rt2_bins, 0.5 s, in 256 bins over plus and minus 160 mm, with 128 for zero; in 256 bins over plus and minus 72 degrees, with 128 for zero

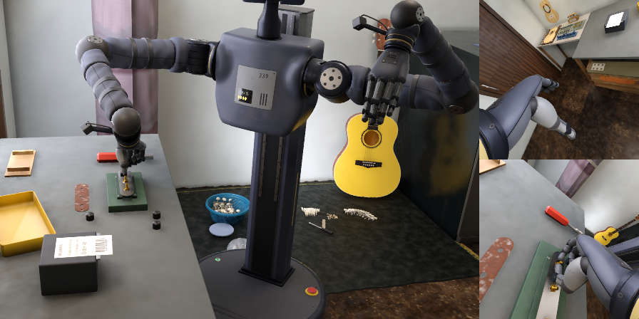R 429 -237 37, 1 0 -100, -85 -53 0, 1, tips 18 34 106, 18 57 107, 7 43 72, -10 40 64, -21 40 57. L 374 410 346, 0 0 -100, -100 0 0, 96, tips 15 12 123, 21 -106 124, 4 -106 125, -13 -107 122, -28 -104 102. Camera 1607 669 740, -83 -39 -40, -45 89 6

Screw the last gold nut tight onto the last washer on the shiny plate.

0 128 129 128 128 128 30 255 128 129 128 128 128 128 128 128 124 128 128 125 128 128 126 128 128 128 128 128 128 0 128 128 128 128 128 128 128 128 128 128 128 128 128 128 128
